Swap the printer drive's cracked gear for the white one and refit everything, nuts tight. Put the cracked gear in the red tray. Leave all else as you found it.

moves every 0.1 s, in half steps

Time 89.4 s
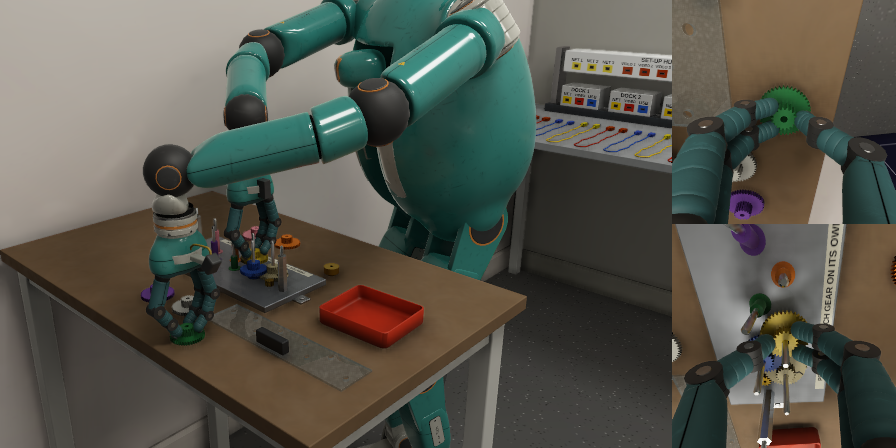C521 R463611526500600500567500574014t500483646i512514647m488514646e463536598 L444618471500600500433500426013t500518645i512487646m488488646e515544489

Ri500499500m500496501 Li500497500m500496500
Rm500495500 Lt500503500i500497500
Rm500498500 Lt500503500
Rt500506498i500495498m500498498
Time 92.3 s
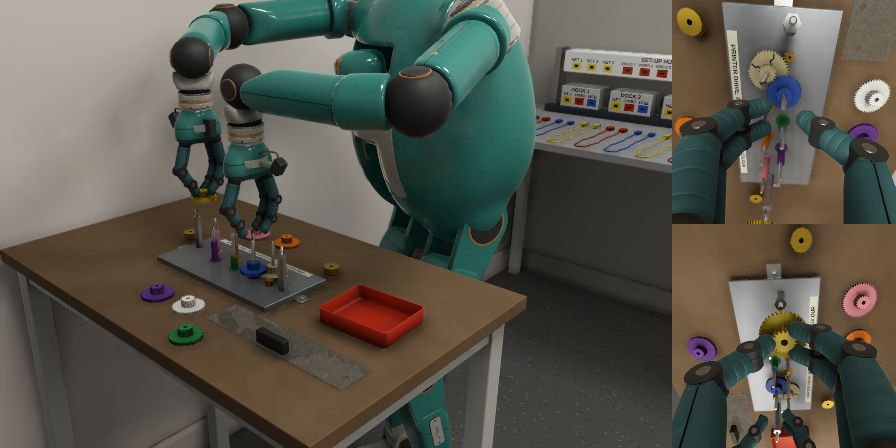C521 R437590548500600500567500574011t500484645i512512647m488511646e443524622 L464598518500600500433500426022t500520646i512481647m488481647e528539479

L500526500
L500540500
L500548500
L500550500
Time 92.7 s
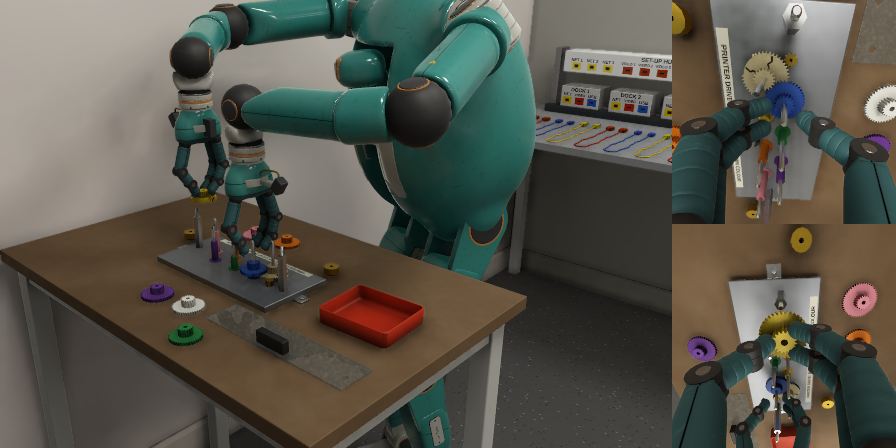C521 R437590548500600500567500574011t500484645i512512647m488511646e443524622 L464607518500600500433500426022t500520646i512481647m488481647e529543480

L500544500
L500532500
L500518500
L500508500
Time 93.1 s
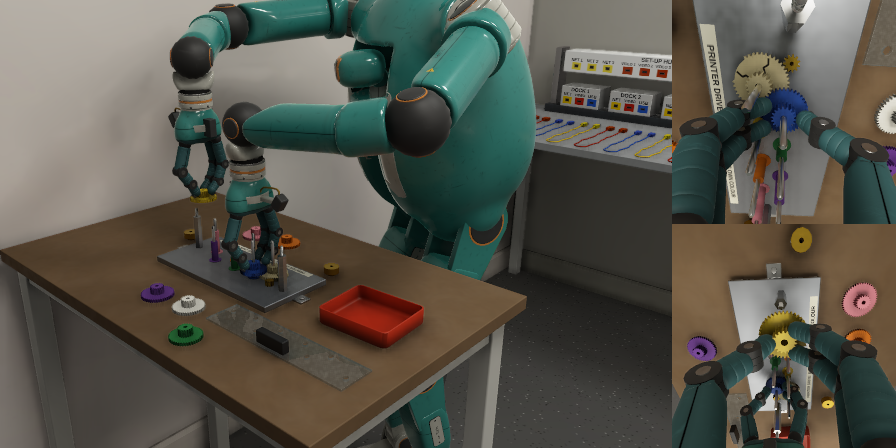C521 R437590548500600500567500574011t500484645i512512647m488511646e443524622 L464613518500600500433500426022t500520646i512481647m488481647e529546481

hold
hold
Lt500495500i500504500m500505500
Li500505500m500506500
Lt500495500i500505500m500506500
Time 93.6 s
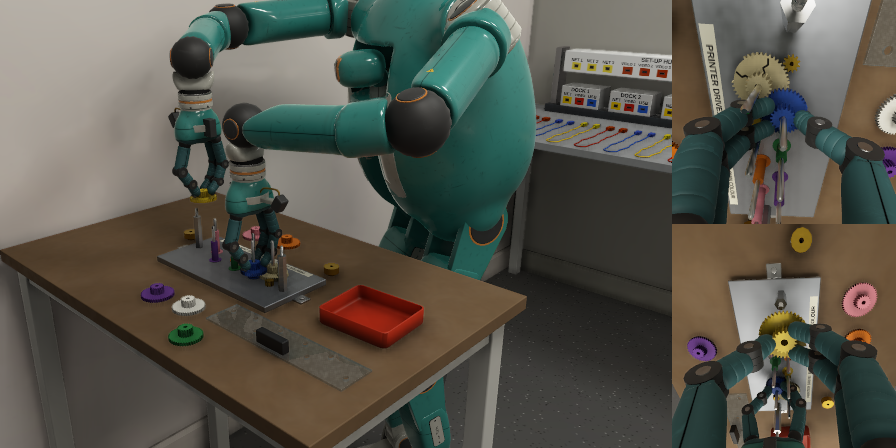C521 R437590548500600500567500574011t500484645i512512647m488511646e443524622 L464613518500600500433500426015t500517646i512485647m488485647e529547481

Lt500499500i500505500m500506500
Li500505500m500506500
Lt500497499i500501499m500502499
Lt500492497i500503498m500504498
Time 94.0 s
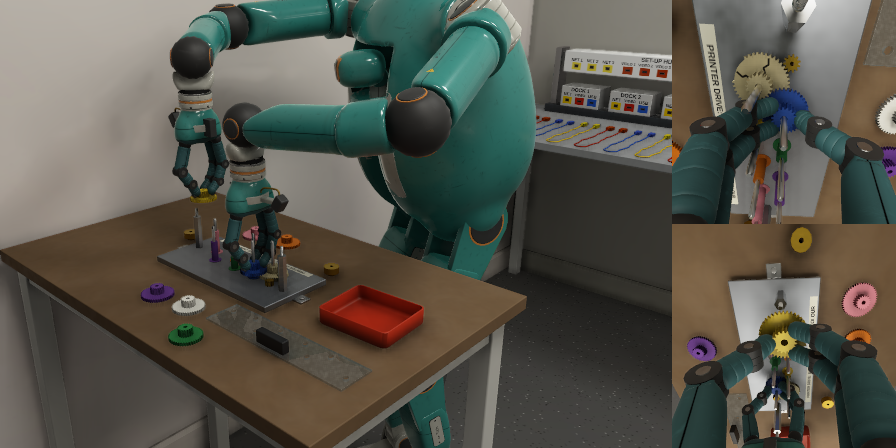C521 R437590548500600500567500574011t500484645i512512647m488511646e443524622 L464613518500600500433500426013t500517646i512487647m488488647e529546481

Lt500487495i500506497m500506496
L500496500m500507497
L500480500t500491497i500505498m500505498
L501462501t500492497
